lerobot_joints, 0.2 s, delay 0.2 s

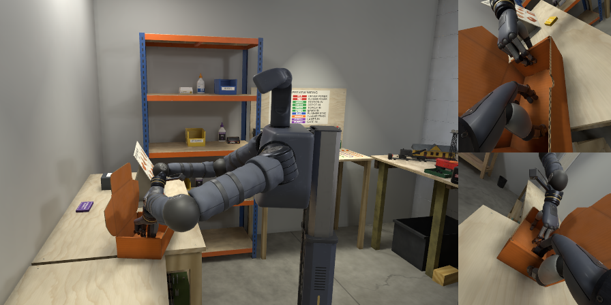R joints 50 34 -53 83 98 -69 -60, 532 -83 52, 0 20 -98, -2 98 20, 13, tips 15 35 123, 23 63 125, 6 63 125, -10 42 58, -22 41 53. L joints 72 40 -95 103 61 -39 11, 522 65 19, 9 2 -100, -52 86 -3, 56, tips 15 -11 125, 24 -82 126, 6 -82 126, -10 -40 67, -21 -39 60. Torso joints 718. Base. Camera 145 1227 607, 7 -98 -20, -100 -7 1
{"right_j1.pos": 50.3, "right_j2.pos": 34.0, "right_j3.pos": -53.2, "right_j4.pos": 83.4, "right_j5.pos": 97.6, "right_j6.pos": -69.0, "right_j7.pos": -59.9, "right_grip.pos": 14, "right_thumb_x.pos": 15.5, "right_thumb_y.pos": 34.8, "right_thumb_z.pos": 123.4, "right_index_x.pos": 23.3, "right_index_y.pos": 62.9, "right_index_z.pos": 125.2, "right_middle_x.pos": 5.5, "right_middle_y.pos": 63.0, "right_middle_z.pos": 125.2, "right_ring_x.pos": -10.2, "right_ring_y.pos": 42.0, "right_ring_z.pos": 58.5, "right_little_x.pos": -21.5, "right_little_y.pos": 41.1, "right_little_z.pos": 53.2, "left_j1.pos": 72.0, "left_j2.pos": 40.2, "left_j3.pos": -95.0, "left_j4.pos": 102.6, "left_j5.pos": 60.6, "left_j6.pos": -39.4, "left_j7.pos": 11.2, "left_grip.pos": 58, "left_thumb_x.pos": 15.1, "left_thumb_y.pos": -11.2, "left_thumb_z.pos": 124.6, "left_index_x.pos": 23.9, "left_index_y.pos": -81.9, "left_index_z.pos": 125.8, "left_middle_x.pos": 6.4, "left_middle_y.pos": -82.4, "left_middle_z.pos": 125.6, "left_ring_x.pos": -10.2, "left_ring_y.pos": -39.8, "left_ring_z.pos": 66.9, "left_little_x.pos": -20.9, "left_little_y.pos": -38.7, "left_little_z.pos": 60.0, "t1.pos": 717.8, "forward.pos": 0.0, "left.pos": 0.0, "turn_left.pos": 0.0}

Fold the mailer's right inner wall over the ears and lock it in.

{"right_j1.pos": 55.1, "right_j2.pos": 31.7, "right_j3.pos": -58.2, "right_j4.pos": 84.0, "right_j5.pos": 90.1, "right_j6.pos": -71.9, "right_j7.pos": -52.2, "right_grip.pos": 0, "right_thumb_x.pos": 19.5, "right_thumb_y.pos": 67.2, "right_thumb_z.pos": 107.6, "right_index_x.pos": 21.4, "right_index_y.pos": 45.0, "right_index_z.pos": 118.1, "right_middle_x.pos": 5.6, "right_middle_y.pos": 46.0, "right_middle_z.pos": 116.2, "right_ring_x.pos": -10.3, "right_ring_y.pos": 42.5, "right_ring_z.pos": 57.9, "right_little_x.pos": -21.0, "right_little_y.pos": 41.1, "right_little_z.pos": 53.1, "left_j1.pos": 69.8, "left_j2.pos": 40.4, "left_j3.pos": -95.3, "left_j4.pos": 101.5, "left_j5.pos": 58.9, "left_j6.pos": -36.4, "left_j7.pos": 11.3, "left_grip.pos": 43, "left_thumb_x.pos": 23.2, "left_thumb_y.pos": -21.2, "left_thumb_z.pos": 124.6, "left_index_x.pos": 23.9, "left_index_y.pos": -82.1, "left_index_z.pos": 125.8, "left_middle_x.pos": 6.3, "left_middle_y.pos": -82.4, "left_middle_z.pos": 125.5, "left_ring_x.pos": -10.3, "left_ring_y.pos": -40.0, "left_ring_z.pos": 66.8, "left_little_x.pos": -20.6, "left_little_y.pos": -38.8, "left_little_z.pos": 60.1, "t1.pos": 717.1, "forward.pos": 0.0, "left.pos": 0.0, "turn_left.pos": 0.0}
